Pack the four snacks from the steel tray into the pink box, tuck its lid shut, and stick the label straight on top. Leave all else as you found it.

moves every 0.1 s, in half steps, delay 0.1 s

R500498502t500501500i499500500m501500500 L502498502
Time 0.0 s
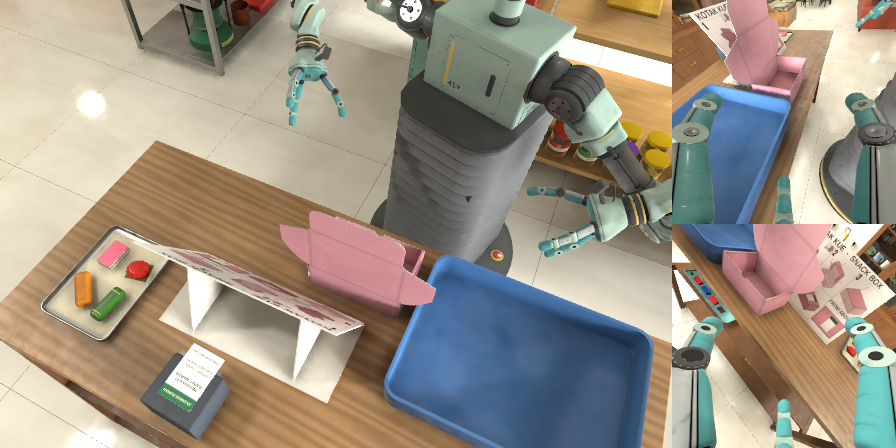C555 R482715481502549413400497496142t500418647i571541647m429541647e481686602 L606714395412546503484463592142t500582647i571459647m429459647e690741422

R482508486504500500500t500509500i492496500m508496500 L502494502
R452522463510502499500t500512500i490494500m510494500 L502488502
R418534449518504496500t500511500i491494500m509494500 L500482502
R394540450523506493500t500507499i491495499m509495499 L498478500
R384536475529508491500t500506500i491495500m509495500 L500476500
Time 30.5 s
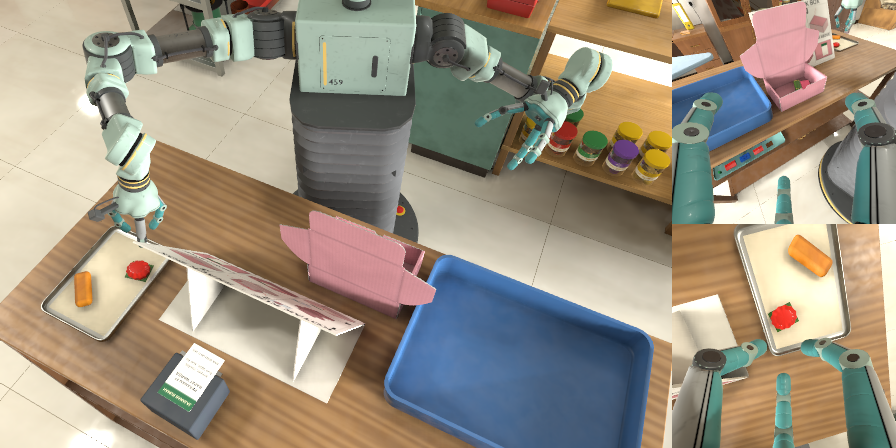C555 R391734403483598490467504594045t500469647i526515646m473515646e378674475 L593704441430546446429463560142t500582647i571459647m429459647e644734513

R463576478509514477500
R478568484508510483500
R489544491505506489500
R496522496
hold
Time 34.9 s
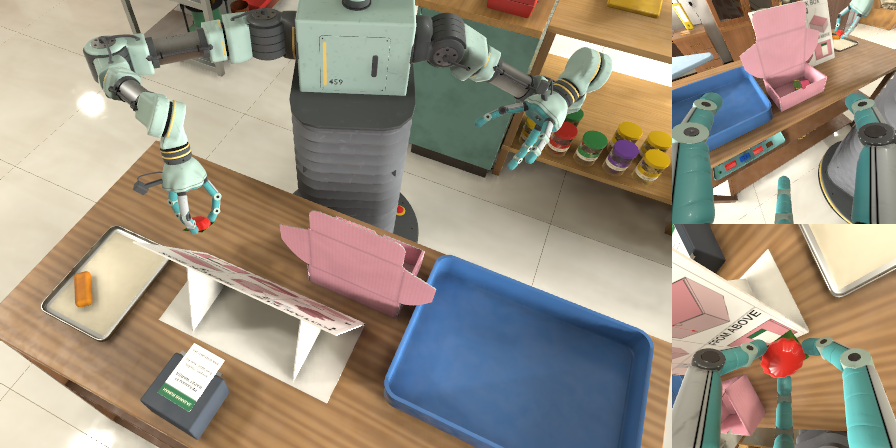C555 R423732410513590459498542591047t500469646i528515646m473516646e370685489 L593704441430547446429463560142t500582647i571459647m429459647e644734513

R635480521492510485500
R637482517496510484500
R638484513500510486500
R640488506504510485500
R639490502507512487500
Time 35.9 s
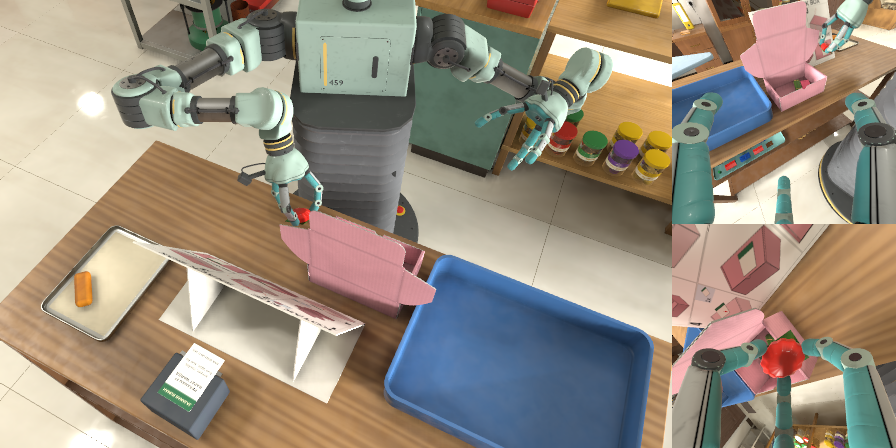C555 R482727413522589459521536591046t500469646i527515646m473516646e397680451 L593704441430547446429463560142t500582647i571459647m429459647e644734512

R632518471530516499500
R623524468532514500500
R607528468530514503500
R587532472527512503500
R570532476523510503500
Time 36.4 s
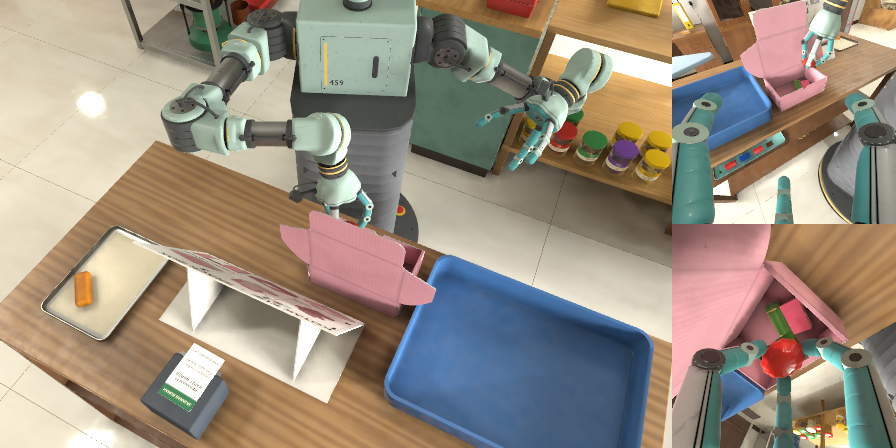C555 R508732407518596477531517594046t500470646i527515646m473516646e426680435 L594704441430546446429463560142t500582647i571459647m429459647e644734513

R548526482518508502500
R527516491
R510506497i497498499
hold
hold
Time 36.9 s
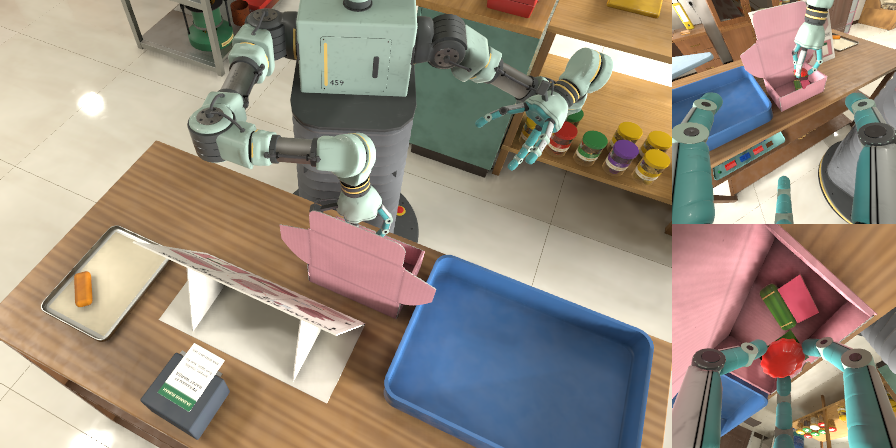C555 R516737404516598486535507593046t500470646i527515646m473516646e439683431 L593704441430546446429463560142t500582647i571459647m429459647e644734513

Rt500502500
hold
hold
Rt500502499
R496496502
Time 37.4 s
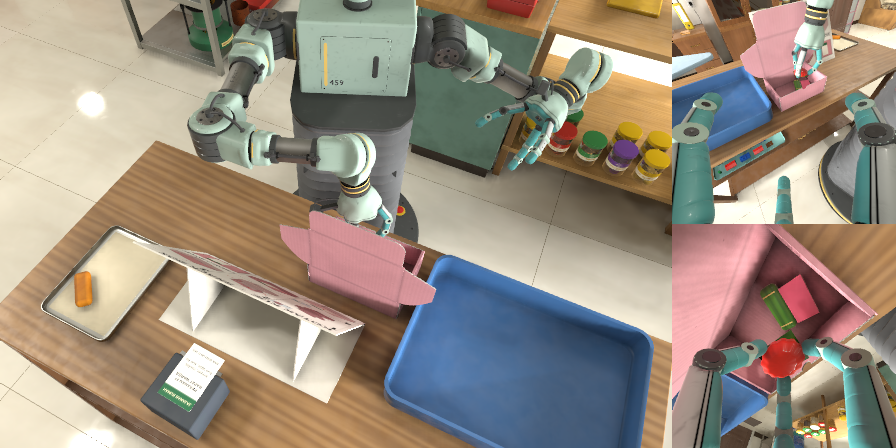C555 R516737404516598486535508593046t500469646i527515646m473516646e439683431 L593704441430546446429463560142t500582647i571459647m429459647e644734513

hold
hold
hold
R515514492506504503500
R534534482515506506500m503498499
R548556478521508510500i497498500
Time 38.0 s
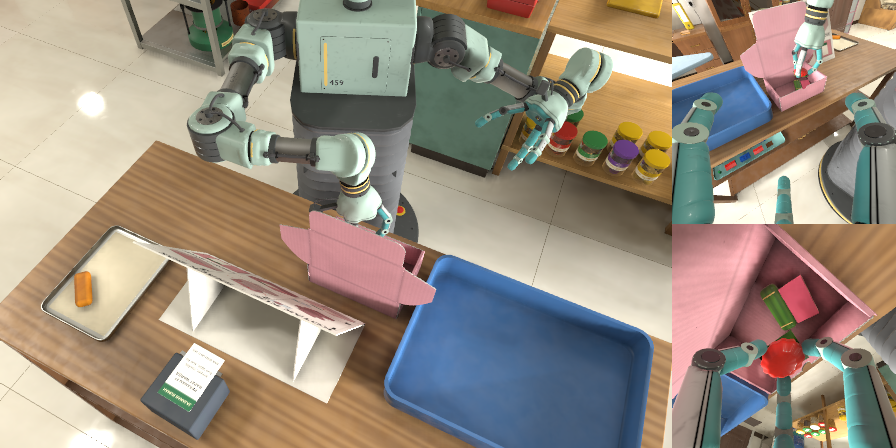C555 R516737404516598486535508593046t500470646i527515646m473516646e439683431 L593704441430546446429463560142t500582647i571459647m429459647e644734513

R552566478523508511500
R545574485522508514500
R537576490517506512500i497498499
R524568497513504509500
R514558500507502505500
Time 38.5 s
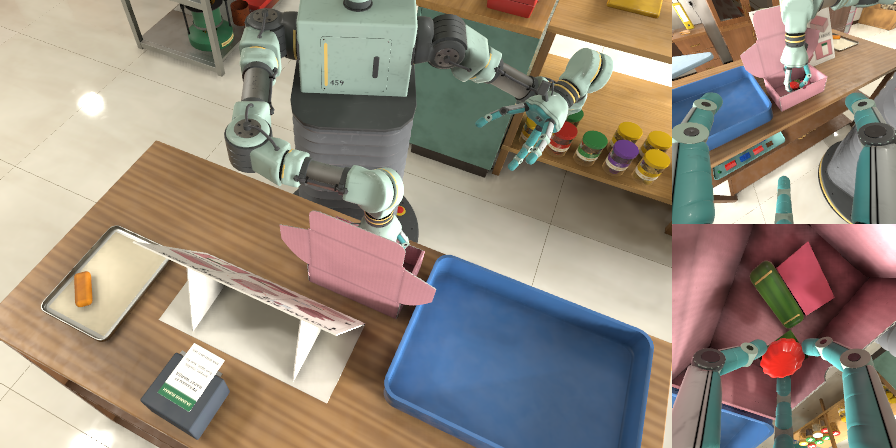C555 R525751400507600501540496592046t500469646i527515646m473515646e457689429 L594704441430546446429463560142t500582647i571459647m429459647e644734513

R504542502
R500530502
R498518502t500504499i496498499m504498499
hold
Rm503497500
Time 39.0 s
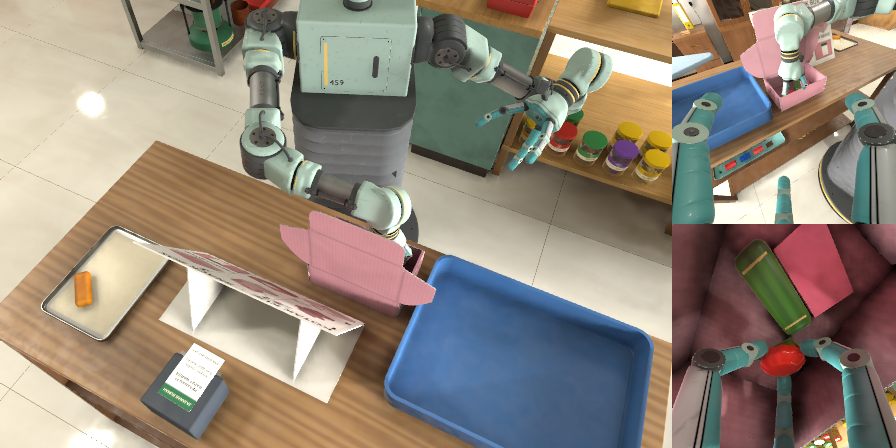C555 R527759400505600504541494591044t500470646i526514645m474516645e462694429 L593704441430546446429463560142t500582647i571459647m429459647e644734512

Ri497499500m503498500
Rt500502500i497499500
Rm503498499
Rt500501500i499499500m501499500
Rt500499500i501500500m500500499
